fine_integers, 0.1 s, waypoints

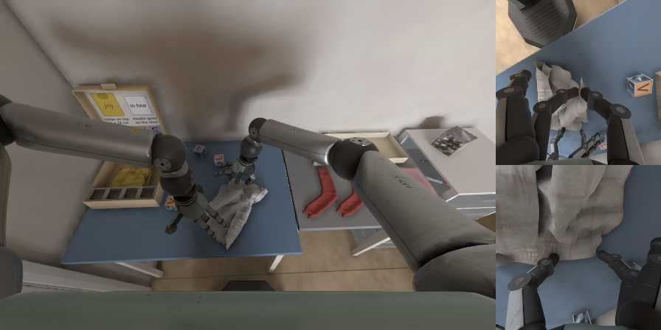R 590 41 847, 6 23 -97, 24 94 23, 60, tips 0 -40 145, 23 102 129, 0 38 146, -23 103 129. L 367 166 950, -1 0 -100, 47 88 0, 0, tips 0 12 144, 23 -78 145, 0 -6 145, -23 -89 140. Base. Head 0 52. Camera 131 1 1546, 61 0 -79, 0 -100 0
58984,4116,84749,3871,30653,3624,5981,0,-3983,14487,2303,10230,12922,0,3767,14645,-2303,10272,12904,36734,16630,94972,-7596,-30384,-42,0,0,1182,14367,2303,-7755,14527,0,-584,14468,-2303,-8877,14019,0,0,0,4,9087

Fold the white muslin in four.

58969,4019,84545,3792,30674,3562,6222,0,-4193,14516,2303,10236,12914,0,3835,14650,-2303,10262,12982,36787,16638,94956,-7638,-30372,-36,0,0,412,13986,2303,-7746,14534,0,648,13829,-2303,-8901,14038,-35,-7,0,4,9199
